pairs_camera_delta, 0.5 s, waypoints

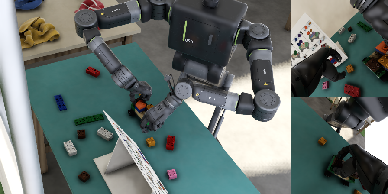R -28 15 1822, -8 72 69, 82 -35 46, 34, tips 15 22 124, 24 71 125, 6 72 125, -10 42 56, -22 42 51. L 29 122 1672, -8 72 69, 91 -22 34, 45, tips 15 -17 124, 24 -76 125, 6 -77 125, -10 -40 66, -22 -39 60. Base. Camera 1341, 8 -72 -69

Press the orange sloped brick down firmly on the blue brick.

R: position x=+6 y=-8 z=-33 rotation rx=+6.4 ry=+4.2 rz=-3.7 grip=+9 thumb thumb_x=+0 thumb_y=-4 thumb_z=+0 index index_x=+0 index_y=+5 index_z=+0 middle middle_x=+0 middle_y=+5 middle_z=+0 ring ring_x=+1 ring_y=-3 ring_z=+8 little little_x=+1 little_y=-2 little_z=+7 | L: position x=+0 y=+0 z=+0 grip=-1 thumb thumb_x=+0 thumb_y=+0 thumb_z=+0 index index_x=+0 index_y=+0 index_z=+0 middle middle_x=+0 middle_y=+0 middle_z=+0 ring ring_x=+0 ring_y=+0 ring_z=+0 little little_x=+1 little_y=+0 little_z=-1 | base forward=+0 left=+0 turn_left=+0.0
